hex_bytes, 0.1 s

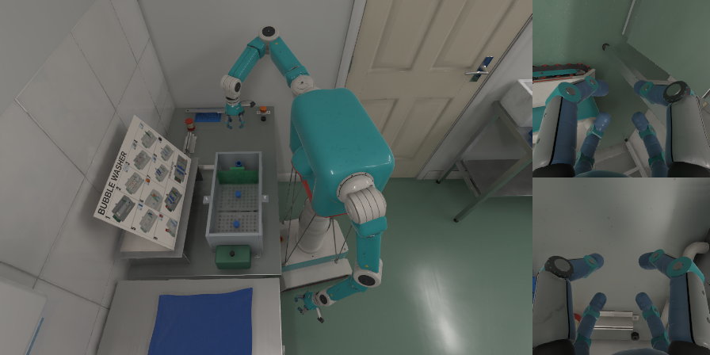R -160 925 1006, -1 100 -2, -65 -2 -76, 53, tips 0 -33 123, 33 0 123, 0 33 123, -34 0 123. L 157 1469 303, -48 88 5, -39 -16 -91, 40, tips 0 27 123, 26 0 123, 0 -26 123, -26 0 123. Base. Camera 1883, -1 81 59, 100 1 0

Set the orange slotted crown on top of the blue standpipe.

76B6C98607FC8047EA94E800800800800800800800800800800800800800800800800800800B01800800800800800800800800800800800800800800800
